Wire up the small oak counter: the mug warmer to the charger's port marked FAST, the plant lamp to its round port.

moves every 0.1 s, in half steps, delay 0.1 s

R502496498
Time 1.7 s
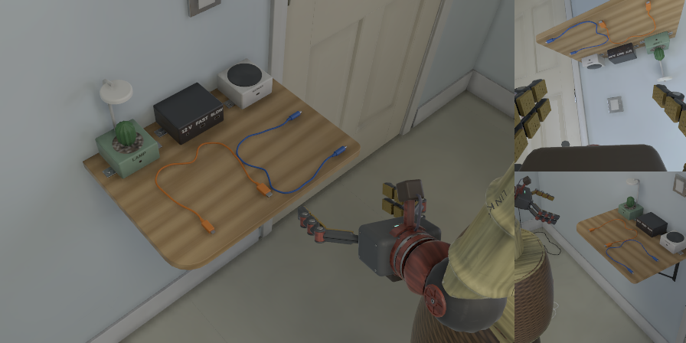C550 R538669375467551580406489468132e582532329

R504500499
R504508501e496512499
R502518500e498522500
R502526498e500530500
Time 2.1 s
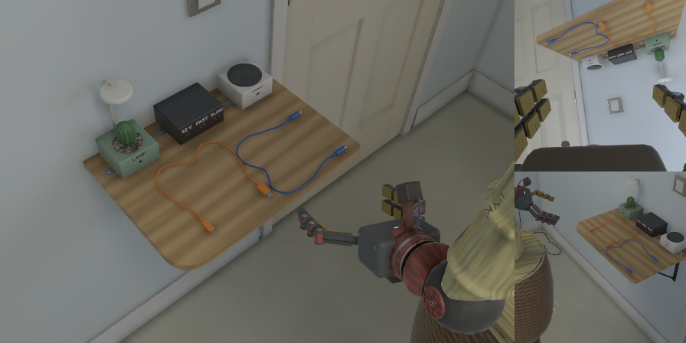C550 R538671375468551580406489468132e582534329

R504534499e498538498
R504542499e493546497
R502550500e487552495
R502548500e491550496
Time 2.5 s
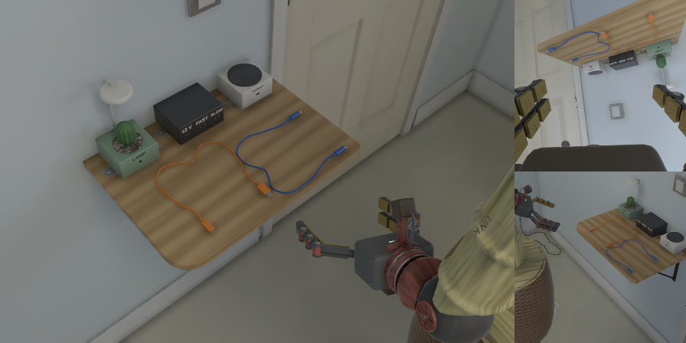C550 R538681374468551580406489469132e580544328

R504540499e498544500
R504536499e502540500
R504538499e498542500
R502540500e496544499
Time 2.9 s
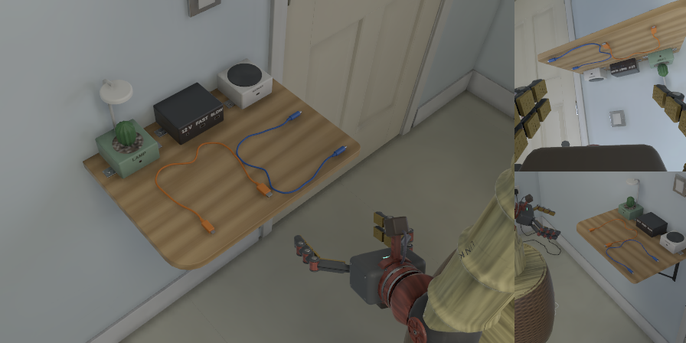C550 R538691375468551580406489469132e580553328

R500538500e498542500
R502538498e498542500
R504536499e500540498
R504536499e500540500
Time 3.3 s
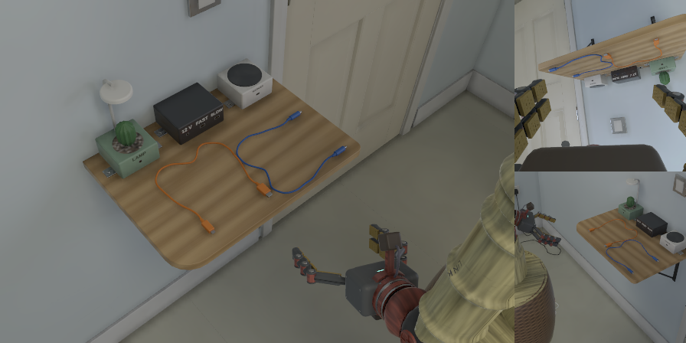C550 R538700374468551580406489468132e580562328

R502538500e498542500
R502540500e496544499
R502540500e496544497
R502538498e496542497
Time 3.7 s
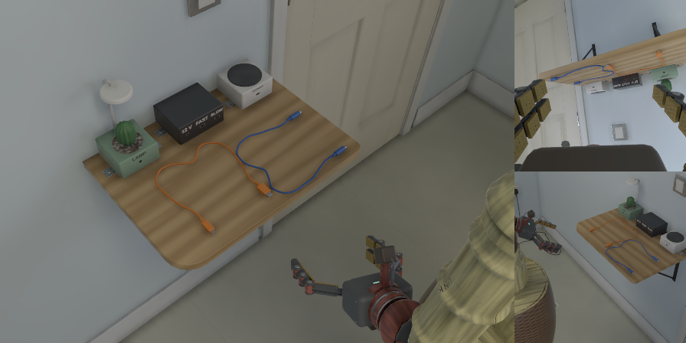C550 R538709375468551580406489469132e580571328

R504534499e500538500
R504532499e500538500
R504534501e498538500
R502534500e498538500
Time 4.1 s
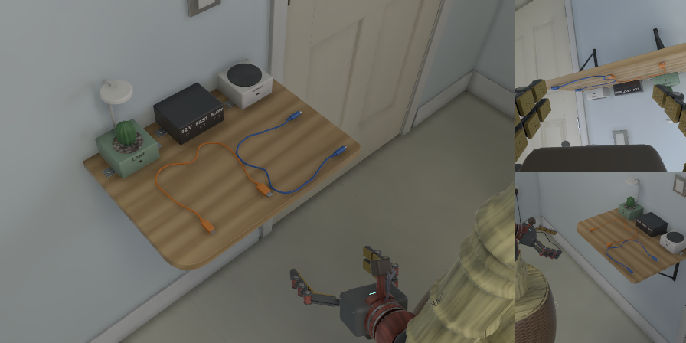C550 R538717375468551580406489468132e580579328

R502534498e498538500
R502534498e498538498
R502532498e498538500
R502530500e500534500
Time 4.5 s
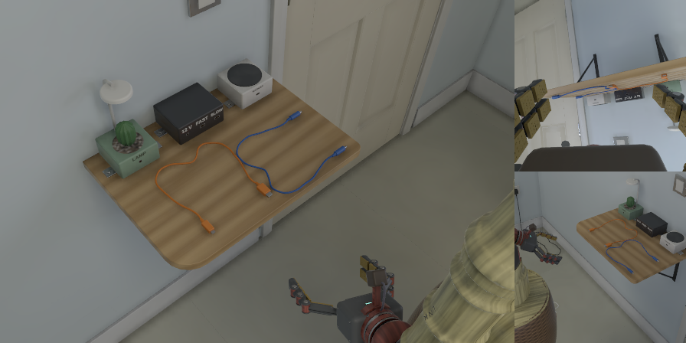C550 R538725374468551580406489468132e580587328

R502522500e506528503
R504512501e509520504
hold
R502498498
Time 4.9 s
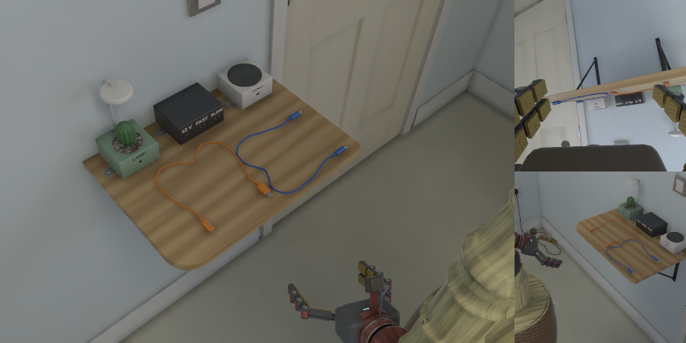C550 R538728375468551580406489468132e582591329

hold
hold
hold
R505494507499506504460
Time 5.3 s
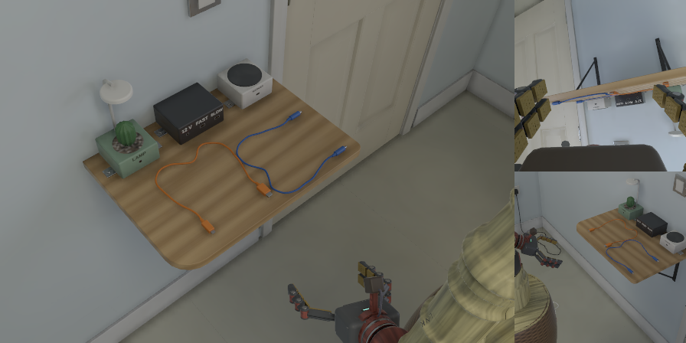C550 R538728375468551580406489469132e582591329

R505486517497512507460
R506478532492522511460
R508472544491536517500
R510468555489548524460
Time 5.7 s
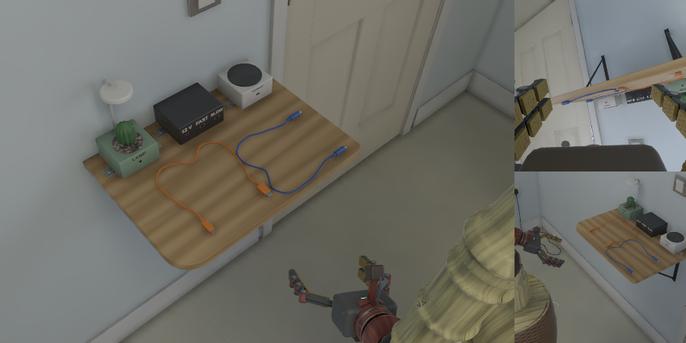C550 R539725381477553582403480486122e585588334

R509468561486558530460
R511470563487562534460
R511472563489564535460
R509474561489566535460
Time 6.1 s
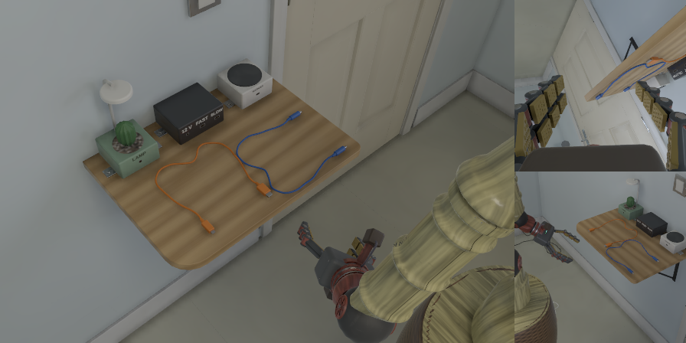C550 R540719395501559581414459531087e587585342

R509478559491568535460
R510480557494568533460
R510482557496566534460
R510484557497566536466
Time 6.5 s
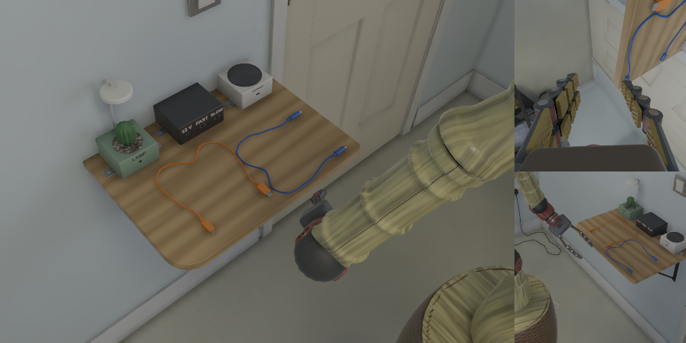C550 R541715407523568570453445569050e586584350

R510486555499568536500
R510488553500568535500
R510488553502568533500
R512490553502570533500
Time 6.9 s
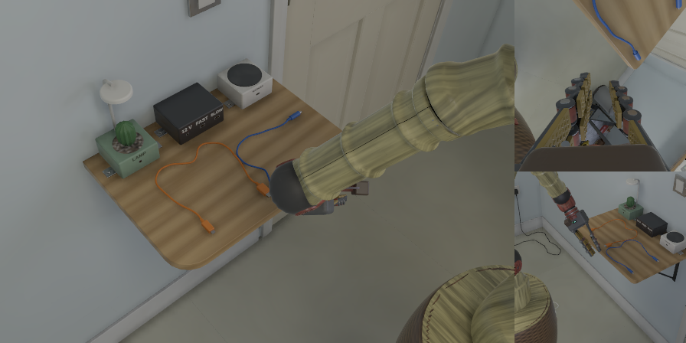C550 R543713419537576553509441580025e585584357

R513492551504570533500
R513492551504570531500
R513494549504570531500
R513496549506570532500
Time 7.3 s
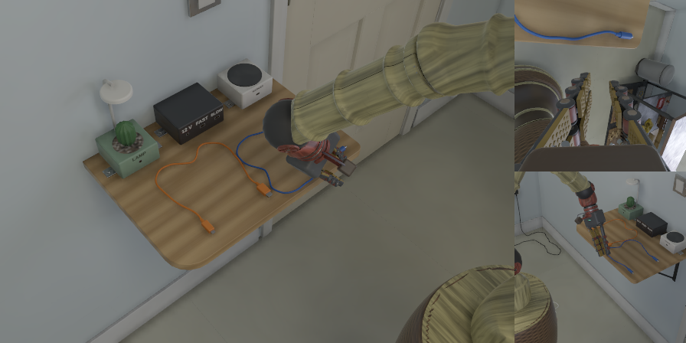C550 R544712431541585533562448559025e584585366

R513498549506570532500
R513498549507570530500
R514500547507572530500
R514504543507572530500
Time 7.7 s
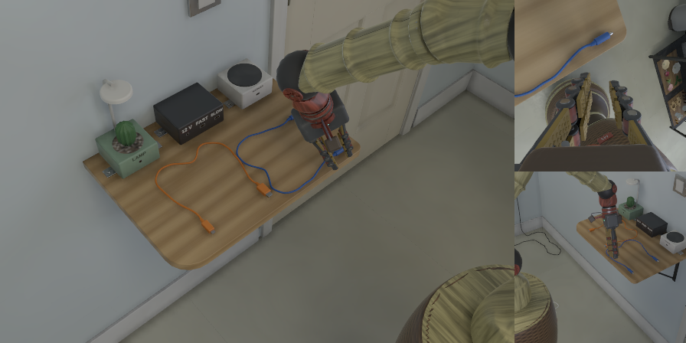C550 R547713443532594514594467507025e586586374

R516504544507572528500
R517508542509572528500
R515512541509572528500
R514514535507568528500
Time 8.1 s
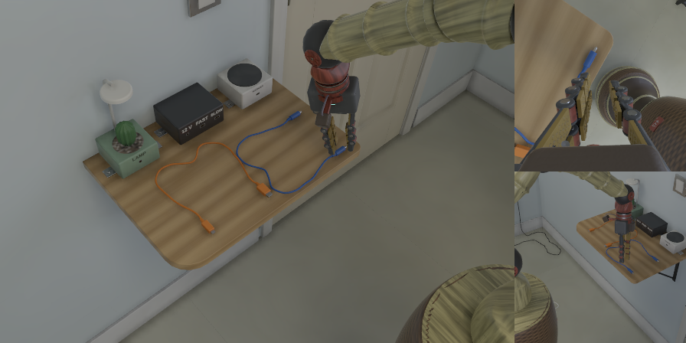C550 R549716453516599505588488454025e590587380

R513516531505562525500
R510518524505550519500
R507518518506536513500
R504518509503520507500
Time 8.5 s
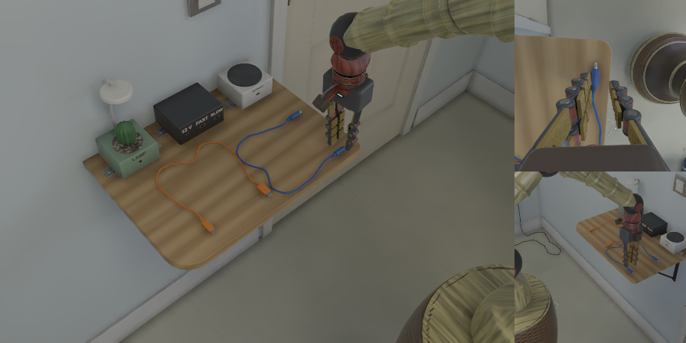C550 R551720457506600504569499428025e593588383

R504516503501506504500
R502510500
hold
hold
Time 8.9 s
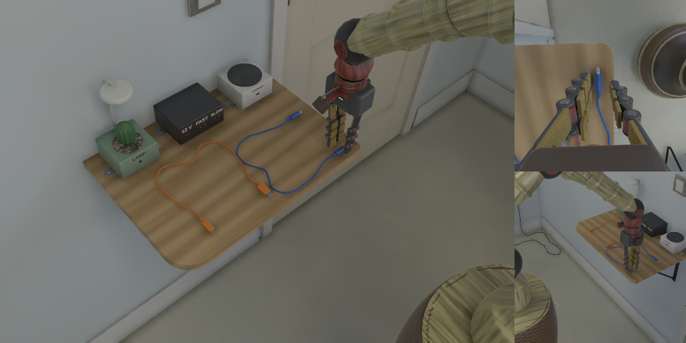C550 R551722458504600504567500426025e593589384

hold
hold
R504496499
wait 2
R502496498
hold
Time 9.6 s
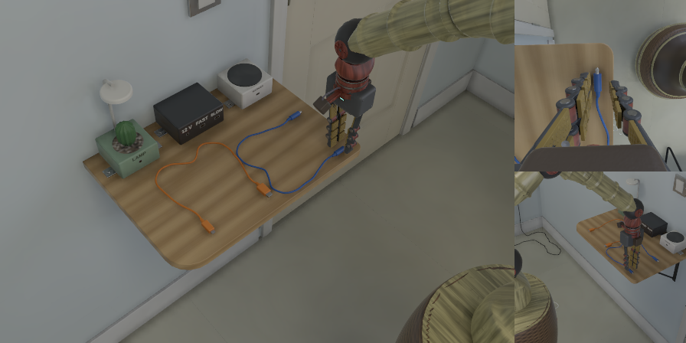C550 R551722458504600504567500426025e593589384

hold
R496504497500502500500
R491512496500504498500
R491520496
R493522497500502500500
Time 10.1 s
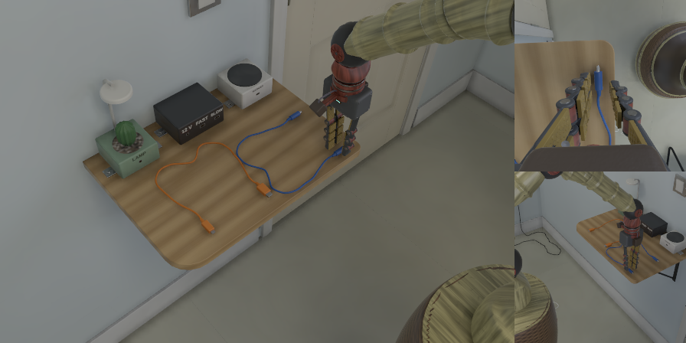C550 R549725457505600504566500425025e591590386

R498516498
R500508500
R502506498
R502504498
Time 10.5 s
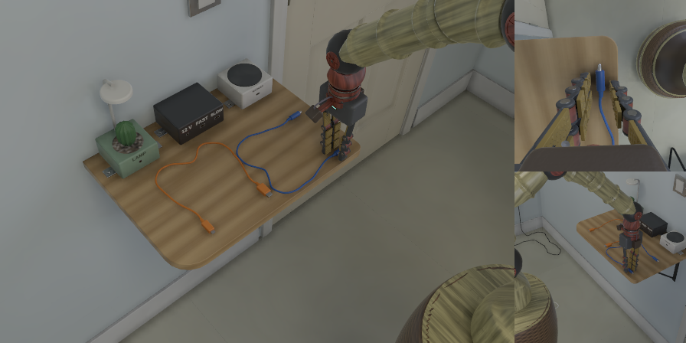C550 R549728457505600504566500425025e590592387

R502506498
R502508498
hold
R505508497
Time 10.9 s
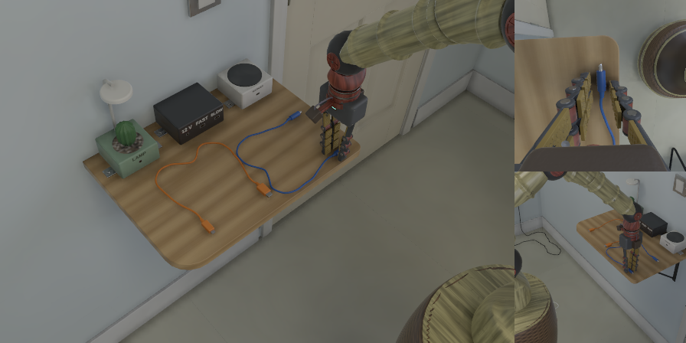C550 R548728457504600504566501425025e590592387

hold
hold
R505504497498500498475
R505500497
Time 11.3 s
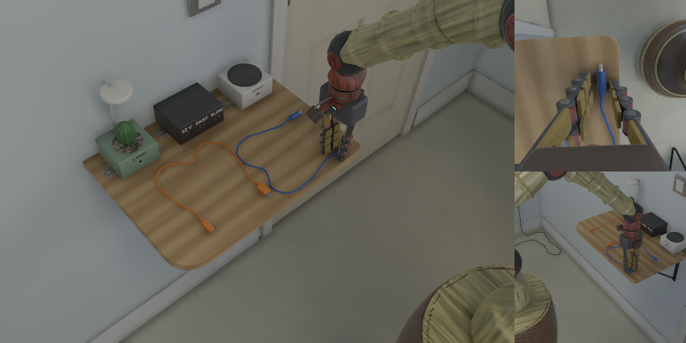C550 R548728457504600504566501425025e590592387

hold
R505500497
hold
hold
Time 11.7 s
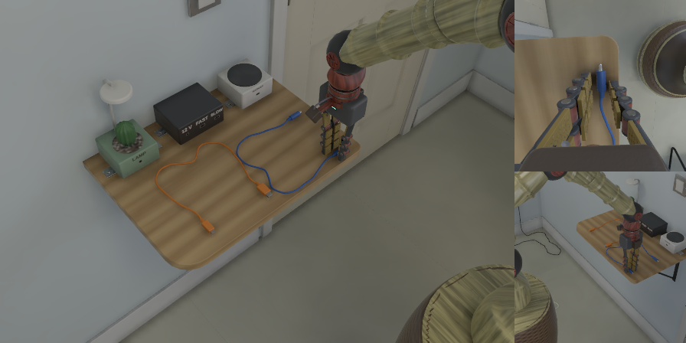C550 R548728457505600504566500425018e590592387

hold
hold
hold
hold
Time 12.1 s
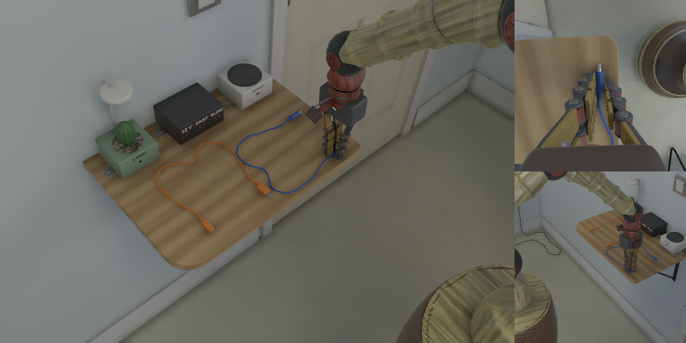C550 R549728457505600504566500425011e590592387

R502486498
R500472498502500502500
R491450494507500505500
R479434490513496508500
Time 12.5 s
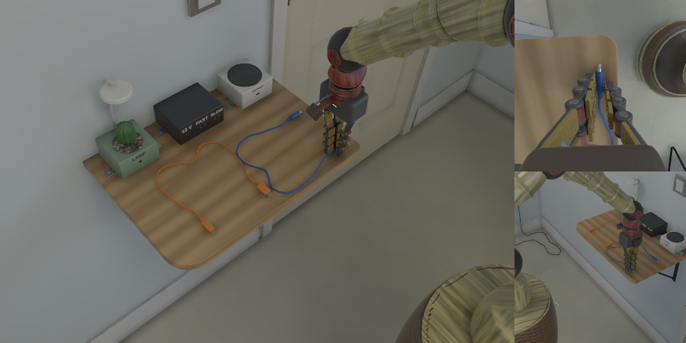C550 R548723457503600506566503425011e592589383

R464434483523488517500
R451442477534478525500
R442456473540468528500
R436468472540462528500
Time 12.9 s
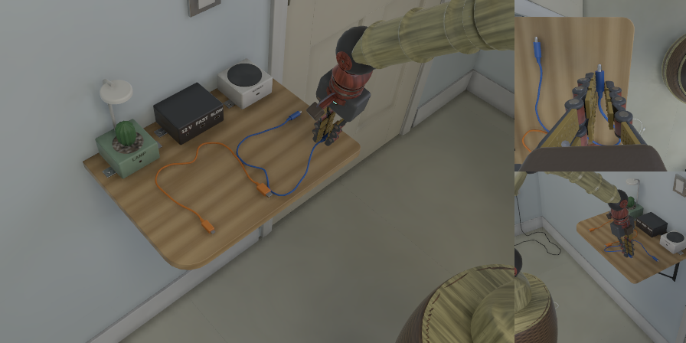C550 R536710451482593531575533443011e600583367

R427480474536460523500
R421486475531458518500
R415492474525456509500
R411494473520454502500
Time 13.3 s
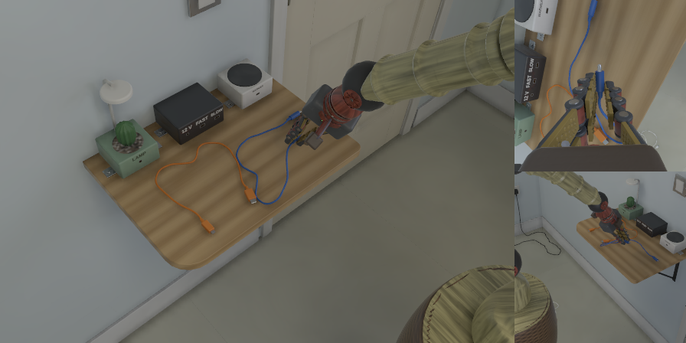C550 R521708446463584541583550473011e602583360

R407500473515454495500
R405504474516456491500
R405508474516456489500
R405510474516456489500
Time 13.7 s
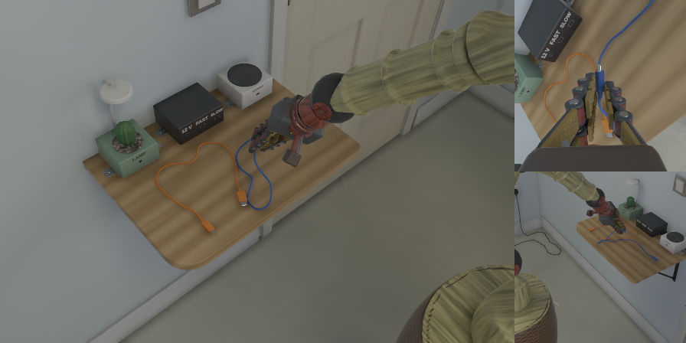C550 R501709441456582538589545507011e594585364

R407512475514458488500
R409514477515460486500
R410514479513462476500
R416516482509466465500
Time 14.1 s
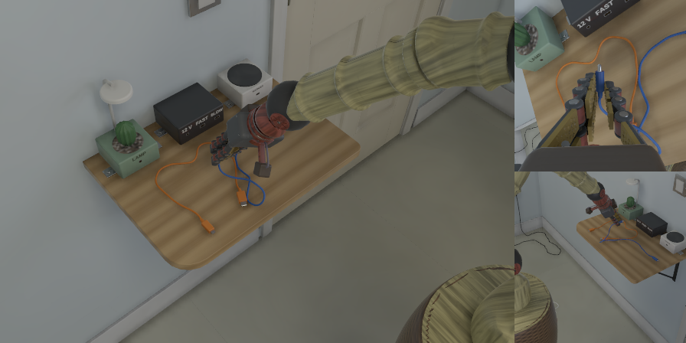C550 R481713436457584533587530538011e581590369

R421514487504472456500
R427514490503476450500
R434512494501478449500e388566524
R442512493501482451500e388582520
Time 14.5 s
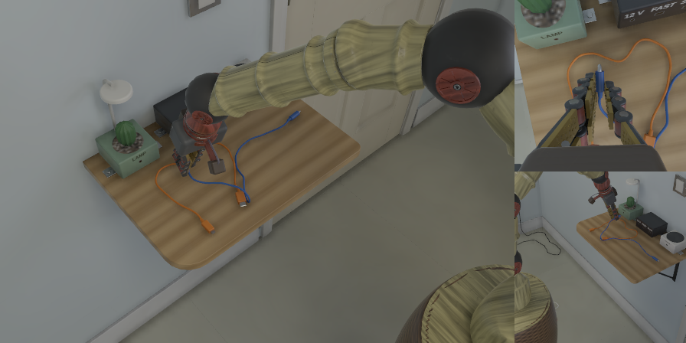C550 R464717433483594529583498555011e559600374

R450512497501486453500
R453510499500488455500
R457512500499490461500
R463516503500494467500
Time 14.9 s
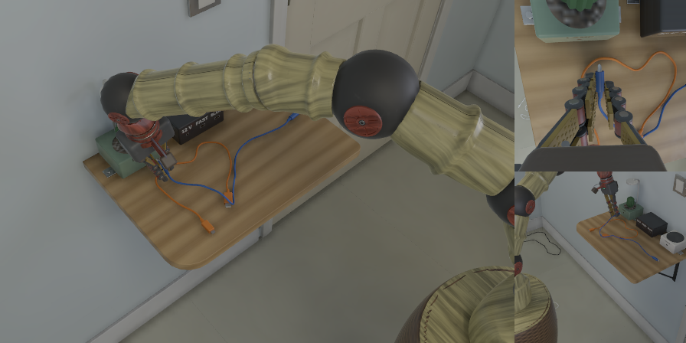C550 R451720433516595528571469564011e537618378

R471514505500498478500
R482512507
R493504507
Re489546504
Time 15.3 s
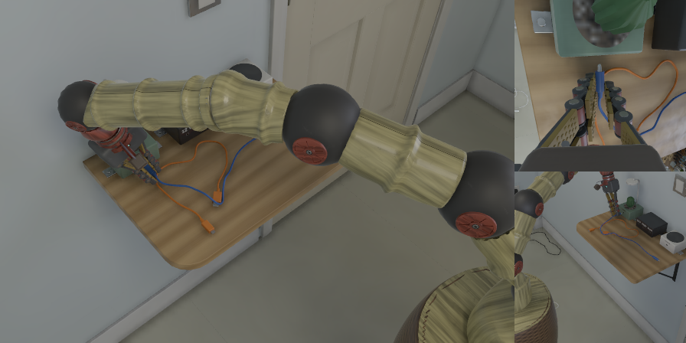C550 R447723434523593528568464564011e528630379

R504496501500500500500
hold
hold
hold
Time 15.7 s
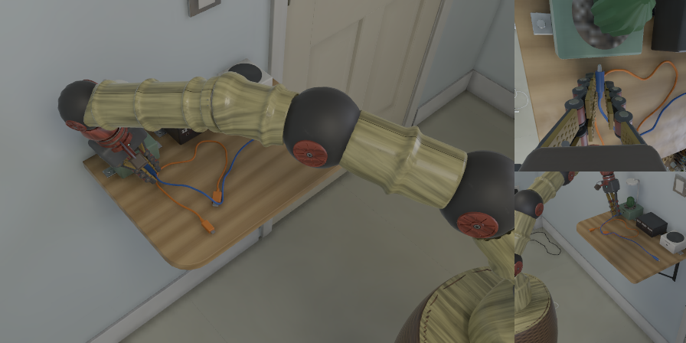C550 R447723434523593528568464564011e527631380

hold
hold
R504494499
hold
hold
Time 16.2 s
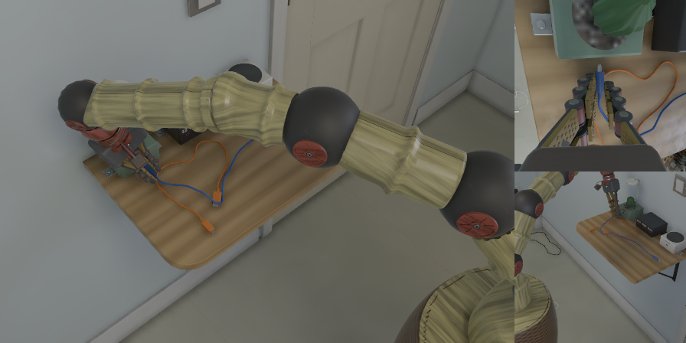C550 R447723434523593528568464564011e528631379

hold
R500498502
R497500504500502502500
R495500505
R495498507
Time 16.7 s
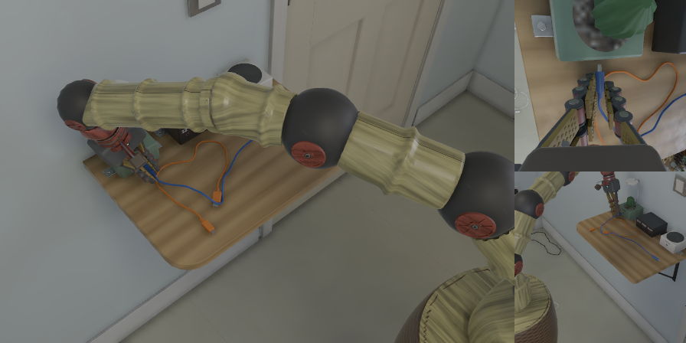C550 R446724435523593528569465564011e527632380

R497496507
R499496506
R499496506
R499496508
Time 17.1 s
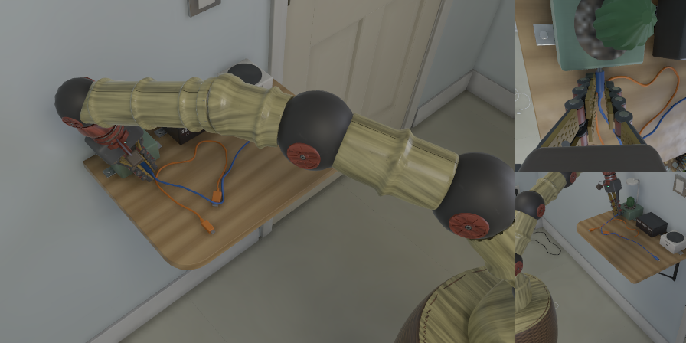C550 R445724436523593527569465564011e526634381

R497496507
R494496509
R494496511
R492496513
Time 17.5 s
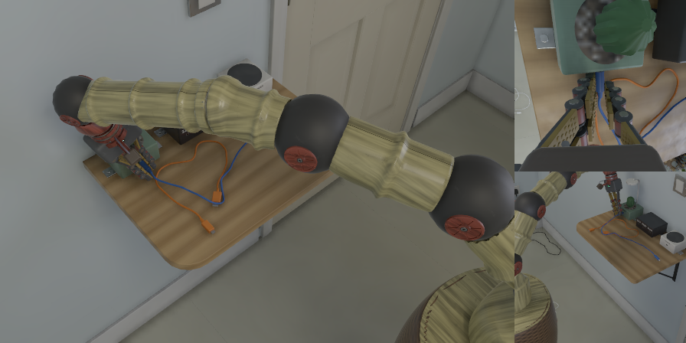C550 R444724437523593527568465564011e524637382

R491494515
R492494513
R494494511
Re498528500
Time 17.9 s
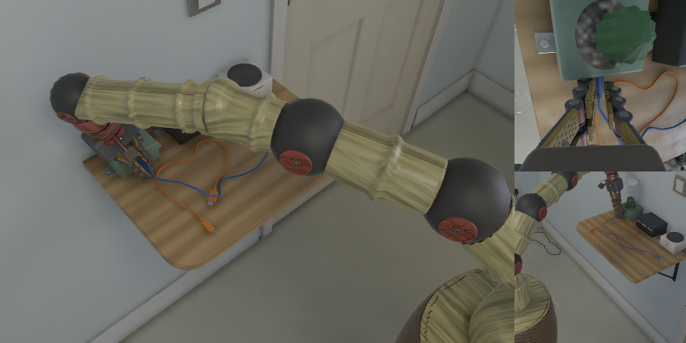C550 R443724438524593526568464564011e523640383

R497494507
R502496502
R504496501
R506496499
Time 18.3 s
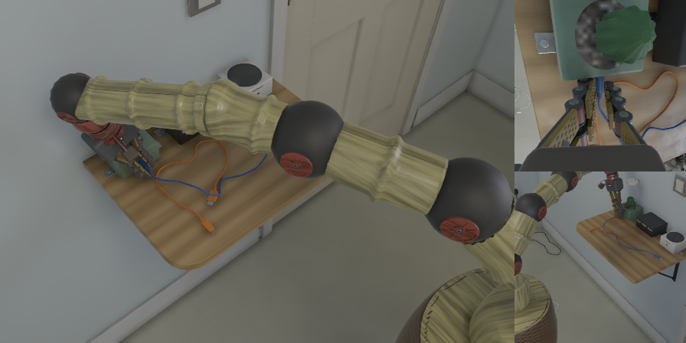C550 R443724438523593527569465564011e524638382

R506496499
hold
hold
R504496499502500500513
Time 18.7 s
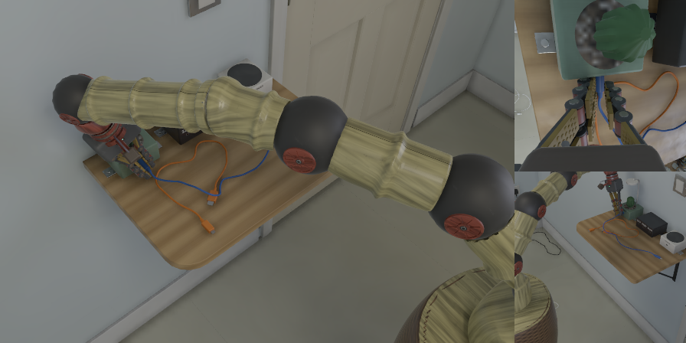C550 R443724438522594527568465564011e525637382

hold
hold
hold
hold
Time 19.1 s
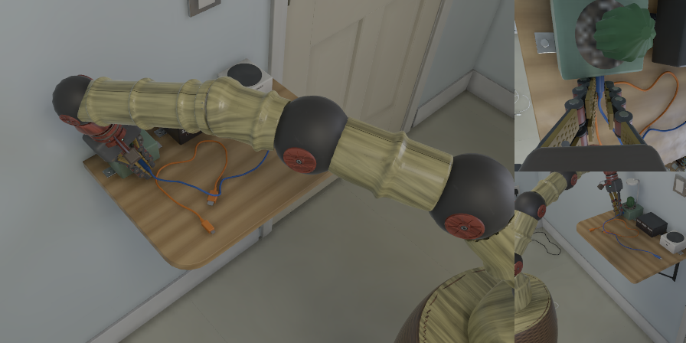C550 R443724438522593528568464564012e525637382

R504496499
hold
hold
R505492497500500502500
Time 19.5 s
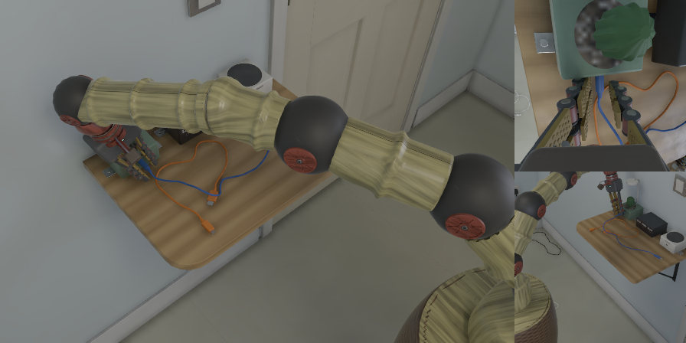C550 R443724438522593528569465564024e525637382

R503484494501500504500
R503476494501500514500
R509476494501500529500
R515474497501500541500
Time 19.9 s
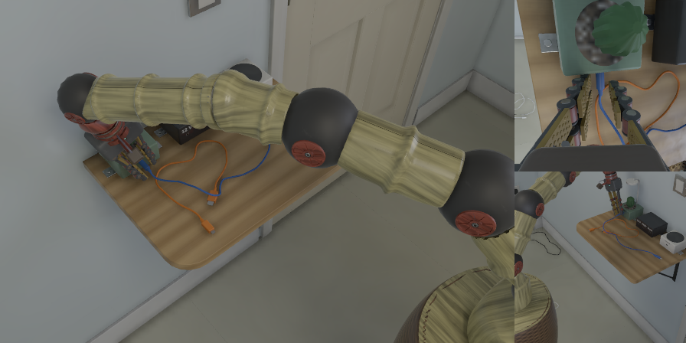C550 R444721437512595529572472563024e532627380

R521476498501504549500
R525480499502510557500
R530486502498514563500
R535486507498516567500
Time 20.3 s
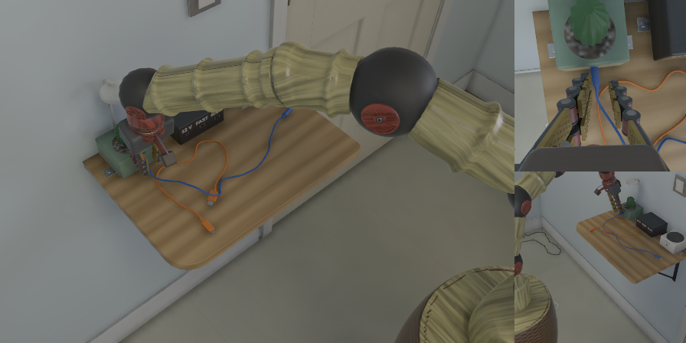C550 R448717437475592530581503558024e553609376

R548486515494522564500
R559486521490528555500
R567488531488534541500
R574490540485538526500
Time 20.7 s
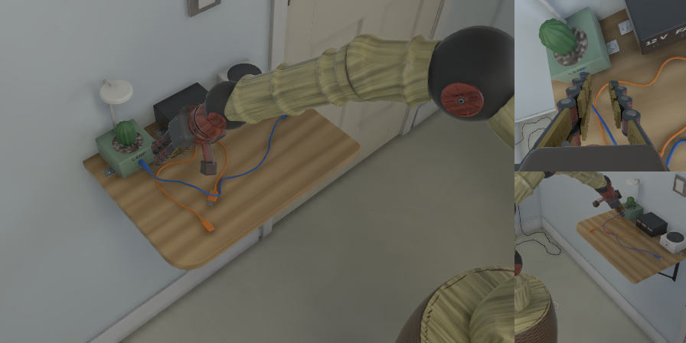C550 R460715442447577534583540539024e571602374

R579494545481540515500
R585494548482538509500
R586498551484536507500
R587498555486536508500
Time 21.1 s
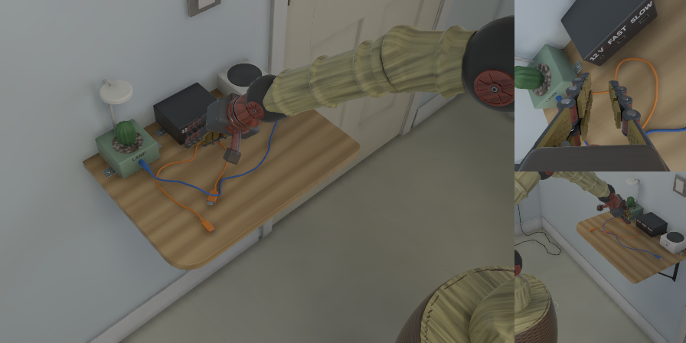C550 R477714453449577539585551509024e580598374

R587502557486534501500
R585500557481534492500
R583502558477534483500
R578502559474532477500
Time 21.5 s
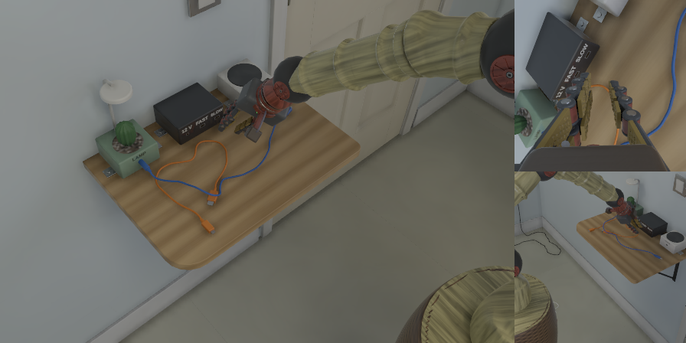C550 R495715465462584538586547480024e583597379

R574504559471530472500
R573504556469528470500
R569506554467526469500
R564508551469522472500
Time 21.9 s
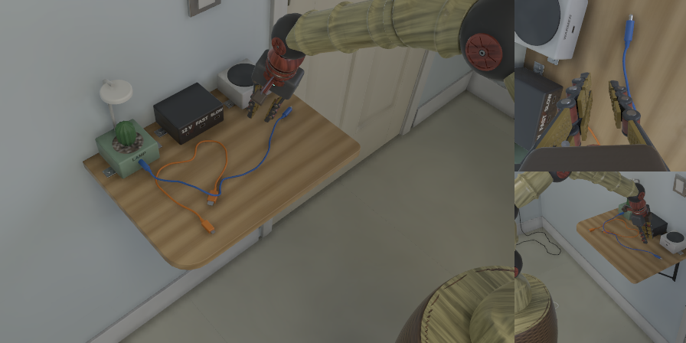C550 R510717477487597522586522454024e579600391

R555510545472518476500
R546510535479512482500
R536508525486506487500
R524508515493502493500
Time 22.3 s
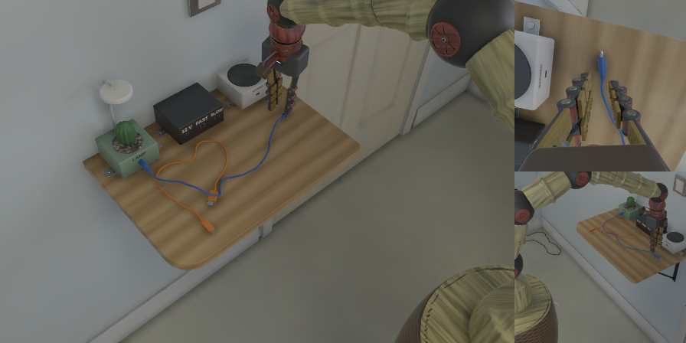C550 R519720486502600506583502444024e575607404

R513506507
Re483478527
R502498500500500500500
R502496500
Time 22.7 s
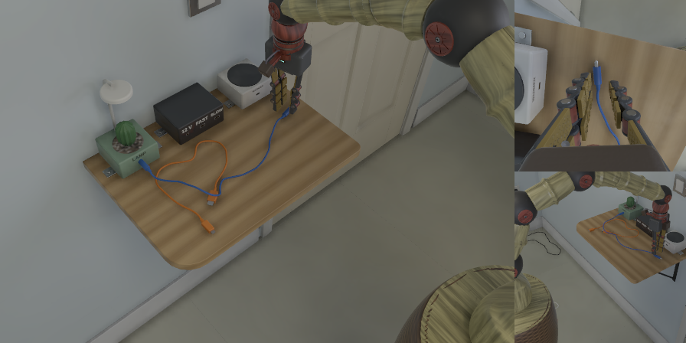C550 R520721487503600505583500444024e575609406

hold
R502500500
R500506500500496500500
R498514500500494500500
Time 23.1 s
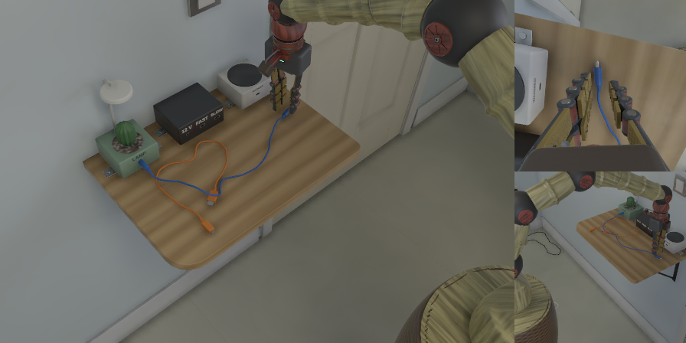C550 R520722487503600505583500445024e575609406

R498522500
R500522500500498500500
R502516500
R502508500
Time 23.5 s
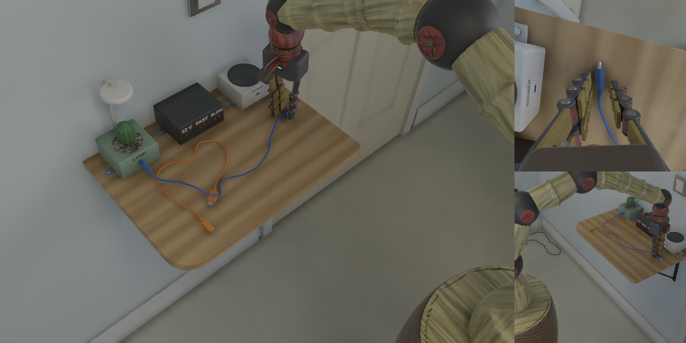C550 R519727487504600505584499446024e573611407

R502504498
R502500498500500500476
R502500498
R502502498
